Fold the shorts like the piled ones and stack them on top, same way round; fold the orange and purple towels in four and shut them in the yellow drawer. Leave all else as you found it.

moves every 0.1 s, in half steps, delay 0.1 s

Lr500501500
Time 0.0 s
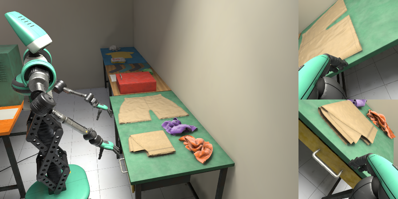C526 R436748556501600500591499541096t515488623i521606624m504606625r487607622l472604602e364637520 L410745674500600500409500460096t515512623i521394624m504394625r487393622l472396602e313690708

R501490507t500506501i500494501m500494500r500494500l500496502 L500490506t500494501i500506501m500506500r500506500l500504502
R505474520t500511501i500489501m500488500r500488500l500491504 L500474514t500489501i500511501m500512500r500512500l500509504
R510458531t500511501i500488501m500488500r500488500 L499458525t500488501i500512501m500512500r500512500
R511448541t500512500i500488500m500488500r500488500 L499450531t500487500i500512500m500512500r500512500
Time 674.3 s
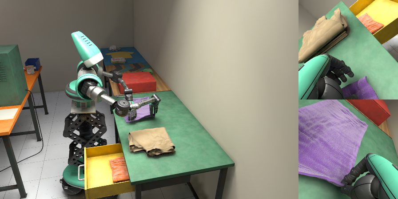C526 R509744692500600500487500599000t515538625i521550626m508551626r488547621l473549610e456689610 L462748679499600502472497596041t513482624i523425627m503427627r487426622l471427610e426695780

R496484501 L505498487518500505500i498499499e527478464
R497482503 L505498487518500505500t501499500i499500499
R497482503 L506498489518500505500
R496482504 L506500489518500505500m501500500
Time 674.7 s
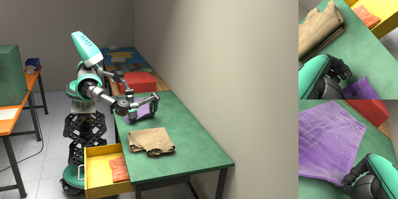C526 R508741692500600500487500599000t515538625i521550626m508551626r488547621l473549610e456687610 L463748677495599516472483595043t514483624i522424626m503424626r487425621l472422609e432691772

R496482504 L506500489517500503500i499501499
R497484503 L505498487517500503500i499501500
R497484503 L505498487518500505500
R496484504 L503498489517500506500
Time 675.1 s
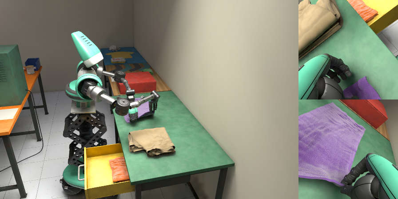C526 R507737693500600500487500599000t515538625i521550626m508551626r488547621l473549610e456686609 L464748675491595529473470591043t514482624i521425626m504424626r487425621l472422609e435688763

R497486503 L503500492513500505500
R499490501 L503500494510500502500
R499494501
hold
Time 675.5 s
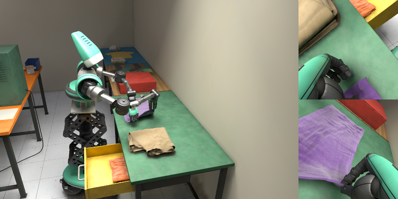C526 R507735693500600500487500599000t515538625i521550626m508551626r488547621l473549610e456686609 L464747674489593536474462589043t514482624i521425626m504424626r487425621l472422609e437686758

hold
L500506500
L501512501
L503518503
L503518506
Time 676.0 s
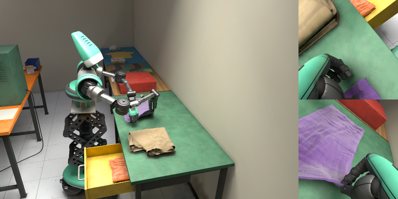C526 R507735693500600500487500599000t515538625i521550626m508551626r488547621l473549610e456686609 L464749674489593536474463589043t514482624i521425626m504424626r487425621l472422609e436688758

L500516508
L498514510
L497510514
L495504518
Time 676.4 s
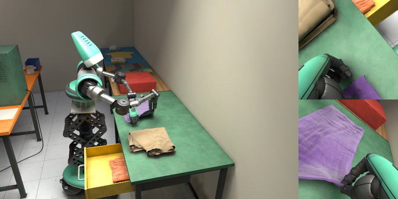C526 R507735693500600500487500599000t515538625i521550626m508551626r488547621l473549610e456686609 L465753676489593536474463589043t514482624i521425626m504424626r487425621l472422609e436689760

L494502522
L494500520
L497500517
L497498511
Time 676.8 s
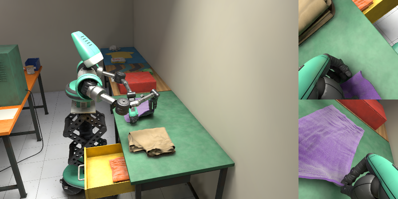C526 R507735693500600500487500599000t515538625i521550626m508551626r488547621l473549610e456686609 L463753680490593536474463589043t514482624i521425626m504424626r487425621l472422609e435689764

hold
L499500501
hold
hold
R500494500 L503500497
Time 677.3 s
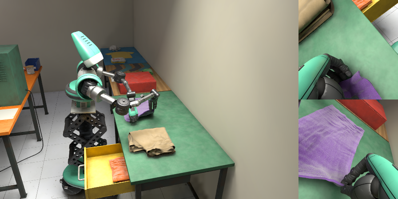C526 R507735693500600500487500599000t515538625i521550626m508551626r488547621l473549610e456686609 L463753682489593536474463589043t514482624i521425626m504424626r487425621l472422609e435689765

R499490499 L504500496
R499484499 L506500495
R499480499e503486497 L507502496
R499478499 L509502497
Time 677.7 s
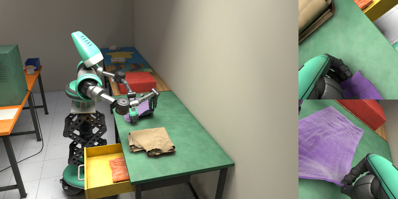C526 R507732693500600500487500599000t515538625i521550626m508551626r488547621l473549610e456684609 L465754681489593536474463589043t514482624i521425626m504424626r487425621l472422609e435689763

R497480500 L508500500
R499480501 L508500506
R499480501 L508500509
R499484501 L505500511
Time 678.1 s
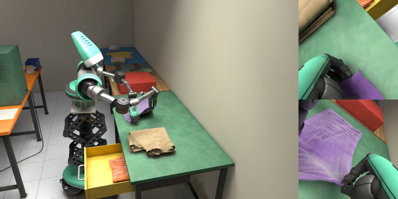C526 R506728693500600500487500599000t515538625i521550626m508551626r488547621l473549610e456682608 L466754681489593536474463589043t514482624i521425626m504424626r487425621l472422609e435689763

R499488501 L502500514e501492510
L500500514
L498500513
R500498500
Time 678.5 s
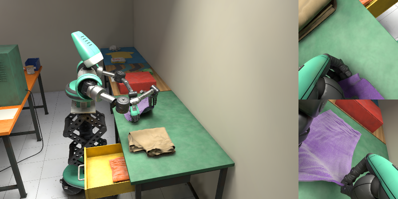C526 R506726693500600500487500599000t515538625i521550626m508551626r488547621l473549610e456682608 L467754684489593536474463589043t514482624i521425626m504424626r487425621l472422609e435688766

Li501499499
hold
hold
hold
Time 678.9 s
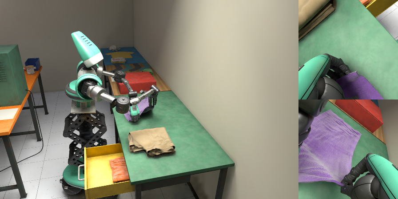C526 R506726693500600500487500599000t515538625i521550626m508551626r488547621l473549610e456682608 L466754684489593536474463589043t514482624i522424625m504424626r487425621l472422609e435688766

Lt501498501i499502501m500504500r500502500l500503500
Lt501495501i499504501m500506500r500505500l500505500
Lm500506499
Lt500495500i500506500m500506500r500504500l500505500
Lt500494500i500506500m500506500r500504500l500505500
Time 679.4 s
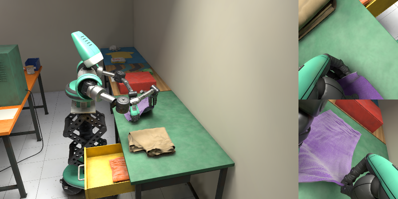C526 R506726693500600500487500599000t515538625i521550626m508551626r488547621l473549610e457682608 L466754684489593536474463589033t515477625i521429626m504431625r487429621l472427609e435688766

Li500506500m500505500r500504500l500505500
Lt500495500i500506500m500506500r500504500l500505500
Lt500494500i500506500m500506500r500504500l500505500
Li500506500m500506500r500504500l500505500
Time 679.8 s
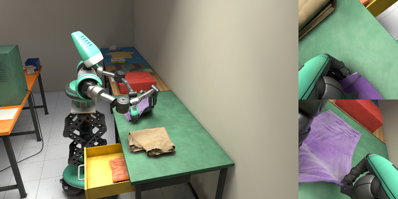C526 R506726693500600500487500599000t515538625i521550626m508551626r488547621l473549610e457682608 L466754684489593536474463589017t515470625i521437626m504439626r487435621l472435609e435688766

Lt500494500i500506500m500506500r500504500l500505500
Lt500494500i500507500m500506500r500504500l500505500
Lt500494500i500507500m500506500r500504500l500505500
Lt500494499i500507499m500506499r500504500l500506500
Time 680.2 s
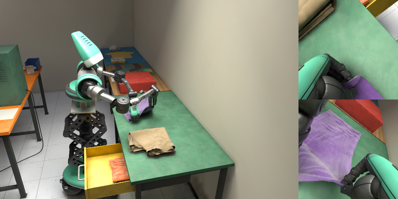C526 R506726693500600500487500599000t515538625i521550626m508551626r488547621l473549610e457682608 L466754684489593536474463589004t515464625i521444626m504445626r487439621l472440609e435688766

Lt500494499i500507499m500506499r500504500l500506500
Lt500494500i500507499m500506500r500504500l501506500
Lt499498499r500505500l501506500
Lt500488496i499507497m500504498r500508500l501505500
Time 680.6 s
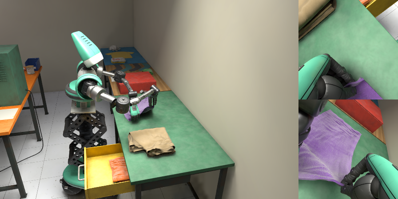C526 R506726693500600500487500599000t515538625i521550626m508551626r488547621l473549610e457682608 L466754684489593536474463589001t516464626i521448626m504450627r487444621l472448609e435688766

Lt502473489i498515494m501508495r500509500
Lt504460481i498520490m501511493
Lt505458479i499522490
hold
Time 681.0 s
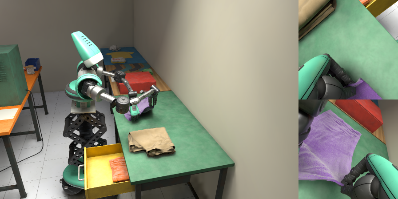C526 R506726693500600500487500599000t515538625i521550626m508551626r488547621l473549610e457682608 L466754684489593536474463589000t516463625i520449626m504450626r487453621l473451609e435688766

hold
L499500499
L500500497
Lt504460479
L500498497
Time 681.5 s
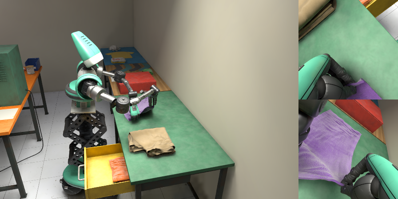C526 R506726693500600500487500599000t515538625i521550626m508551626r488547621l473549610e457682608 L467754684489593536474463589000t516462625i521449626m504450626r487453621l473451609e435688765

hold
hold
L501500499
L500500497
L500500497
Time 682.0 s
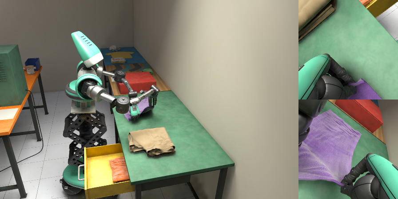C526 R506726693500600500487500599000t515538625i521550626m508551626r488547621l473549610e457682608 L467754684489593536474463589000t516462625i521449626m504450626r487453621l473451609e435688765

hold
L500500497
hold
hold
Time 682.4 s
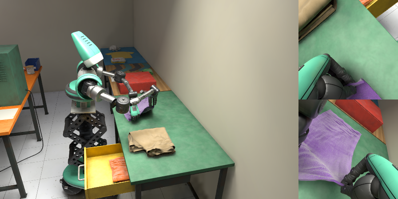C526 R506726693500600500487500599000t515538625i521550626m508551626r488547621l473549610e457682608 L467754683489593536474463589000t516462625i521449626m504450626r487453621l473451609e435688764

L501498499
hold
hold
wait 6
R503508494500498500500 L497492491497500500500
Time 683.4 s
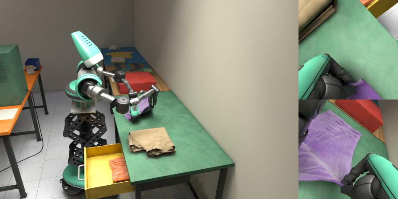C526 R506726693500600500487500599000t515538625i521550626m508551626r488547621l473549610e457682608 L467754683489593536474463589000t516462625i521449626m504450626r487453621l473451609e435688764

R505520487 L495484480493500498500
R506528480503498500500 L494476470489500497500
R509532475504496502500 L494472464487500495500
R509530472504496502500 L493474460485500495500
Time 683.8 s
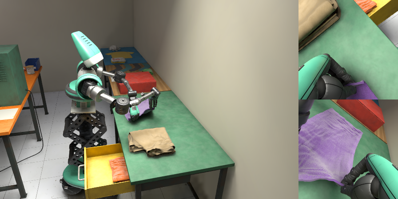C526 R508732690499600502485498599000t515538625i521550626m508551626r488547621l473549610e455684607 L466749677491595529473470591000t516462625i521448626m504450626r487453621l473451609e435688763

R508526471503496500500 L493480460486500497500
R508522468504496499500 L493484457489498497500
R505520465503496500500 L493484454492498497500
R500518462503496500500 L493486454493498498500
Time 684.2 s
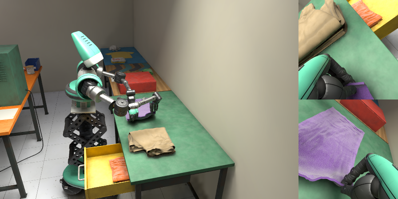C526 R509737683499600505482495598000t515538625i521550626m508551626r488547621l473549610e453686605 L465746667494598521472478593000t516462625i521448626m504450626r487453621l473451609e435689760

R497516459504496502500 L493488454493498498500
R494514456504494502500 L493490454492498497500
R494512456503494500500e487496477 L494492453493496496500e505496470
R494510456503496500500 L496492455494496497500
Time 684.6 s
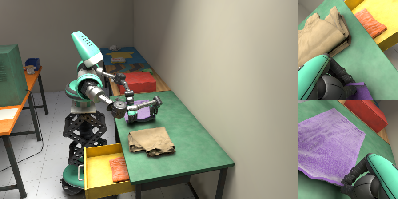C526 R509740674498600507478493597000t515538625i521550626m508551626r488547621l473549610e450687600 L463744657495599516470483594000t516462625i521448626m504450626r487453621l473451609e436689754

R497506456503496500500 L496492455493498498500
R499504455501496501500 L497494453493498498500
R499504455500496500500 L497496453494498497500
R500504453500496500500 L499496452494498497500
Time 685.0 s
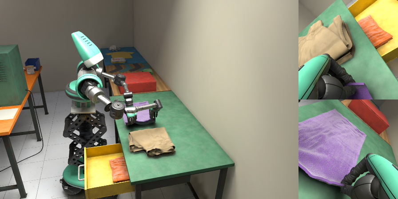C526 R508742664498600509476491597000t515538625i521550625m508551626r488547621l473549610e447686596 L463742647496599512468488594000t516462625i521448626m504450626r487453621l473451609e436689746

R500502453499496501500 L499496455494498497500
R501500460 L500496465
R501498475500498500500 L499498476496500498500
R499500487 L500498489
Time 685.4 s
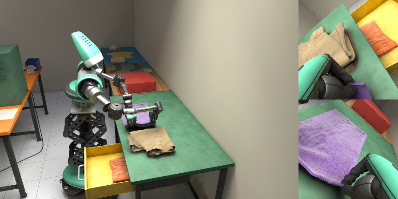C526 R508742656497600508474491596000t515538625i521550625m508551626r488547621l473549610e445686594 L463742639497600509467491594000t516462625i521448626m504450626r487453621l473451609e436690740

R499500496
hold
L500500500
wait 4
R501486507 L497484508499500499500
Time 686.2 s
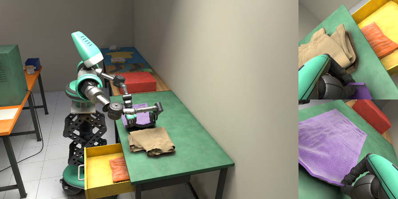C526 R508742655497600508474491596000t515538625i521550625m508551626r488547621l473549610e445686594 L463742639497600508467492594000t516462625i521448626m504450626r487453621l473451609e436690740

R501470513497502500500 L494470517496500498500
R501456521496502498500 L493456528493502498500
R499450525494504497500e508478500 L492450535492502497500e507484551
R499450531493504498500 L490450539492502497500e508476555
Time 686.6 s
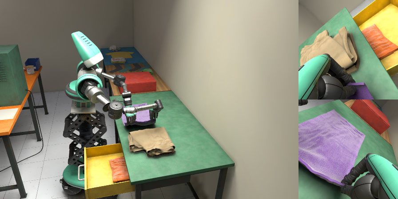C526 R509735658498600506475493597000t515538625i521550625m508551626r488547621l473549610e446683594 L462735643499600504468496595000t516462625i521448626m504450626r487453621l473451609e437688748

R498452532493504498500 L492454541493502498500e505476555
R496456537496504498500 L492456544493502498500e501482557
R496456539496504496500 L489456546493500498500
R493458545494504497500 L489458549494500500500
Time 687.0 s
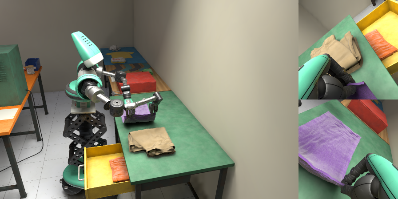C526 R508724667500600501478499598000t515538625i521550626m508551626r488547621l473549610e449680595 L460724653501600497469503595000t516462625i521448626m504450626r487453621l473451609e437684760

R490458551494504497500 L491460552494502500500
R490462553494504497500 L491464555496502498500
R490468553496504496500 L490468556496502498500m501512493
R490472553496504496500 L488472555494502500500
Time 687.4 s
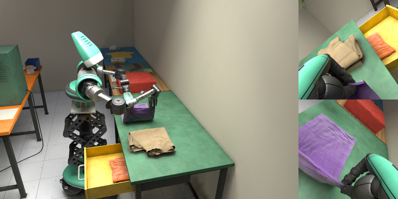C526 R506717676502600498481503598000t515538625i521550626m508551626r488547621l473549610e452678599 L458717663502600494470506595000t516462625i521448626m504450626r487453621l473451609e434683773

R490478553494506497500 L488478555494502500500
R490482553494506497500e519486526 L488482558494502500500m502511494
R488486555496506496500 L488486560493502498500
R488484558496506496500 L488486563493502498500
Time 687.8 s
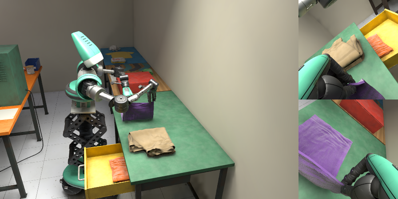C526 R504712687505600494485507599000t515538625i521550626m508551626r488547621l473549610e456676605 L456712675503599489471511595000t516461625i521448626m502452625r487453621l473451609e428683786

R487488559496506496500 L487490562493502498500e457498562
R488490560495506494500 L488490563493502498500
R490492559493506496500 L488492563493502498500t504461479
R488492558494506497500 L488494563493504498500
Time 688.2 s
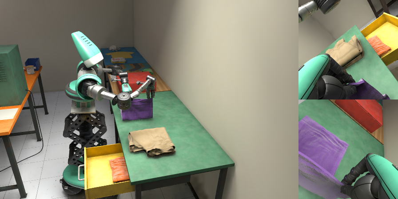C526 R502710700508599490490511599000t515538625i521550626m508551626r488547621l473549610e461674613 L453710688505598483472517595000t516461625i521448626m502453625r487453621l473451609e417684799

R488496558496508496500 L487498562493504498500
R488502558496506496500 L487504562494502500500
R488508558496504496500e514492544 L488508560494502500500
R487514559496504496500e513492546 L488514560493502498500
